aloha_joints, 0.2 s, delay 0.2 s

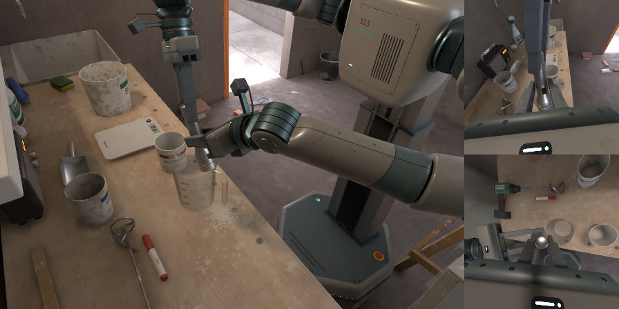R joints 106 26 -94 84 -70 72 -116, 697 -37 1181, 11 38 -92, -11 -92 -39, 29. L joints 84 36 -82 95 109 -41 -28, 691 -16 1131, 19 -82 -54, -97 -23 0, 34. Torso joints 767. Camera 934 521 1584, -40 -64 -65, -85 53 1
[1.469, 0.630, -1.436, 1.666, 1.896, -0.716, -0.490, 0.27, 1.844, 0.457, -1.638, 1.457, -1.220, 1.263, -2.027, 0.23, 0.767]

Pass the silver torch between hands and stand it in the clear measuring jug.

[1.467, 0.630, -1.435, 1.668, 1.894, -0.710, -0.490, 0.43, 1.844, 0.458, -1.638, 1.457, -1.220, 1.264, -2.027, 0.00, 0.767]
